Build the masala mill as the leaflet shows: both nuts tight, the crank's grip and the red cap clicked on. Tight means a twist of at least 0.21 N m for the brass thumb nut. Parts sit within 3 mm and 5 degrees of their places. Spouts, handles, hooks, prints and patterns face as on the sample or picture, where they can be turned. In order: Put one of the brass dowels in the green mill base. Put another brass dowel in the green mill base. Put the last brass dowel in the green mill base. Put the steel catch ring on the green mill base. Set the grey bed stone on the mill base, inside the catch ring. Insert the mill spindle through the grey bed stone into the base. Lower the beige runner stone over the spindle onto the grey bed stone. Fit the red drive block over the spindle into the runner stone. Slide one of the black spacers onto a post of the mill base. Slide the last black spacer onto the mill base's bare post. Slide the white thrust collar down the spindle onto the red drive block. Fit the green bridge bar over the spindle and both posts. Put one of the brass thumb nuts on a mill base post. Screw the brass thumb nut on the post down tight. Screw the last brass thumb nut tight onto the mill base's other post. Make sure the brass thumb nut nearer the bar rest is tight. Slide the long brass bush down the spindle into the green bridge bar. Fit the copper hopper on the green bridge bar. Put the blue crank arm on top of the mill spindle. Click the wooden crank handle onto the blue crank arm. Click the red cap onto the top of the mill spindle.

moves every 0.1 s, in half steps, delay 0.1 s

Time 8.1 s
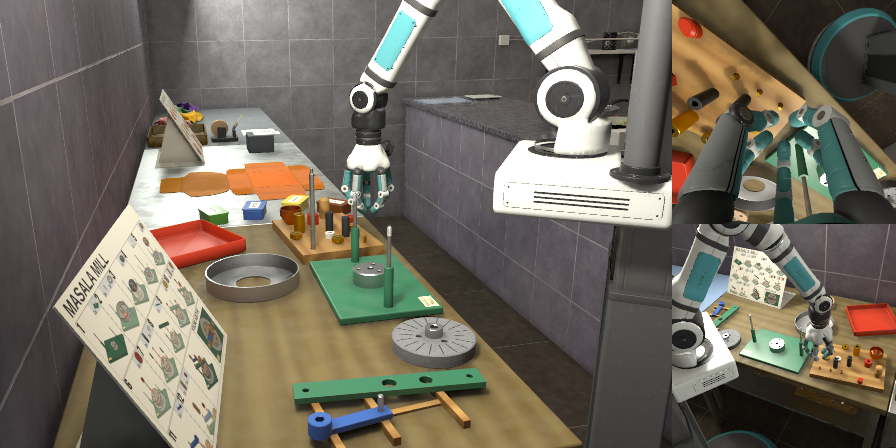C517 R516600610500600500502500400030t500476647i522493646m514518646r486519646l478493646e568456577

hold
R503498500i500500501l500500501
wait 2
R498512501
R494526502
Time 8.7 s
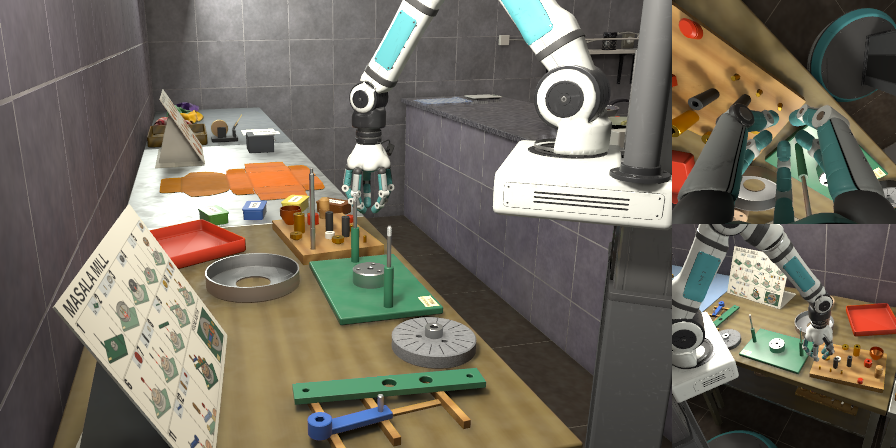C517 R516600611500600500502500400031t500476647i522493647m514518646r486519647l478493647e568457577

R492542503
R494552502
R498544501
R502528499500500500500
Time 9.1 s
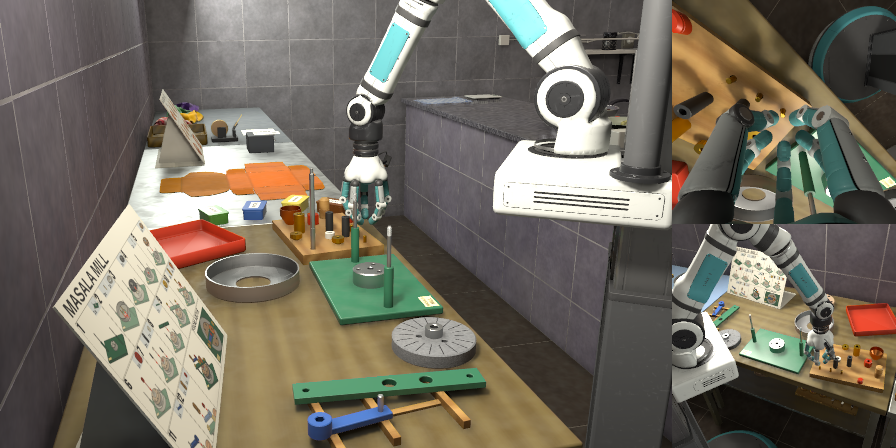C517 R514610611500600500502500400031t500476647i522493647m514518646r486519647l478493647e561463581

R503516500
R503508500
hold
hold
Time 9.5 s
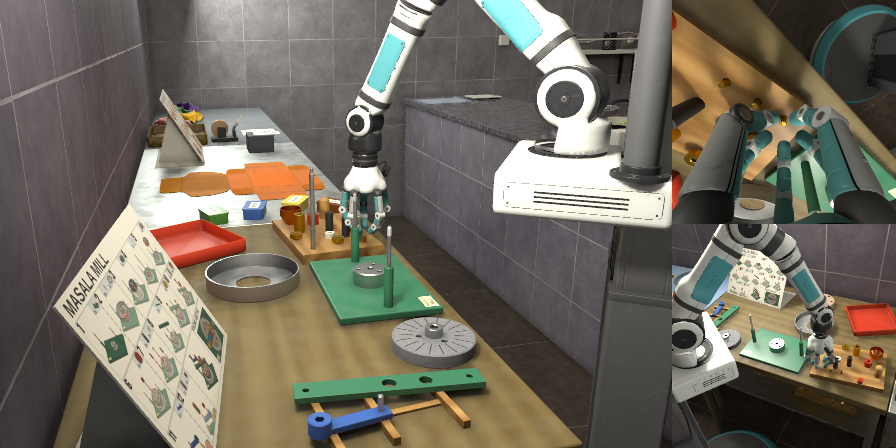C517 R514613611500600500502500400031t500476647i522493647m514518646r486519647l478493647e560464582

hold
R503506500t500504500i496501500m498498501r502497500l504501500
R503516500t500505500i495501500m497497501r503496500l505501500
R501522502t500505500i494502500m497496500r503496500l506502500
R501520502t500505500i494502500m496495500r503496500l506502500
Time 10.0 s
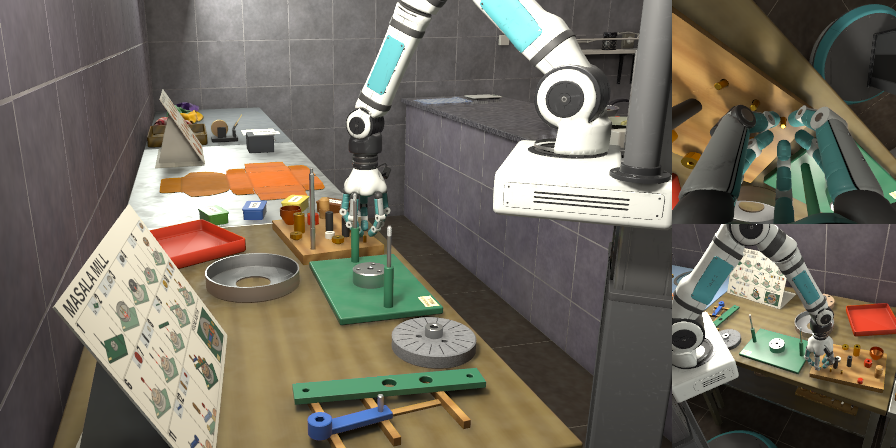C517 R514616611500600500502500400025t500480647i519494647m512517647r488516647l481494647e558466583

R503516500t500505500i494502500m496495500r503496500l506502500
R503510500t500505500i494502500m497495500r503496500l506502500
R501504502t500505500i494502499m496495499r503495500l506502499
Rt500505500i494502499m496495499r503495500l506502499
